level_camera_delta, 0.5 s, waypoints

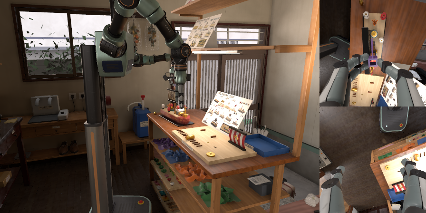R 95 230 1036, 0 100 0, 2 0 100, 126, tips 0 -75 146, 12 74 147, -12 74 147. L 127 271 1926, 0 100 0, 90 0 44, 16, tips 0 17 145, 12 -16 146, -12 -15 147. Base. Camera 593, 0 24 97, 100 1 0

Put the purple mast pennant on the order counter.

R500500500 L499505423502500495486t500489496i500507498m500509497 B500500500
